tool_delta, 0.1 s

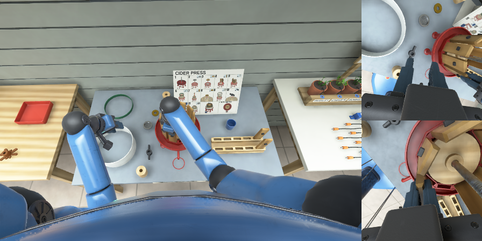R -41 775 364, 0 100 0, 28 0 96, 11. L -275 681 338, 20 90 38, 89 -33 31, 30. Base. Camera 1029, 0 88 48, 100 0 0

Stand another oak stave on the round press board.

R499500500500500500519 L500500500
